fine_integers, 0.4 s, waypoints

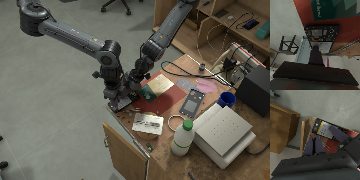R 553 8 833, 2 0 -100, -78 62 -1, 11. L 490 50 775, 5 -56 -83, 100 9 0, 0. Camera 1135 -69 1696, -57 17 -80, 29 96 -1
55321,755,83283,-13533,28150,-80,1129,48981,4961,77490,17891,19490,-5483,0

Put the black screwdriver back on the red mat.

55059,646,82584,-9813,29708,-87,0,48825,4961,77315,17894,19513,-5475,277
